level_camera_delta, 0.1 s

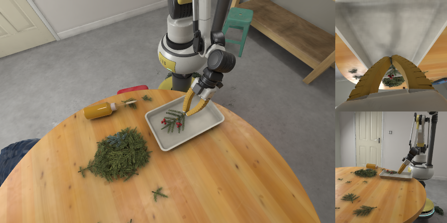R 62 607 339, -42 86 -30, 58 0 -82, 3. Camera 649, -4 87 50, 100 4 0

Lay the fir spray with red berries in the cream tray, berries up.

R500506500501500499497
